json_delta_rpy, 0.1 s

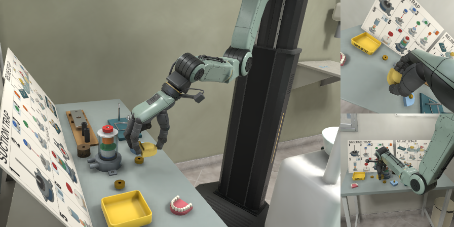R 660 0 899, 1 0 -100, 89 -45 1, 48, tips 20 22 149, 30 89 150, 8 89 150, -14 50 70. Base. Camera 1211 528 1325, -71 -59 -38, -65 75 7

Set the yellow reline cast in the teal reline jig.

{"arm": {"position": {"x": -10.4, "y": -21.6, "z": 5.8}, "rotation": {"roll": -0.1, "pitch": 0.2, "yaw": 0.2}, "grip": 0.29}}
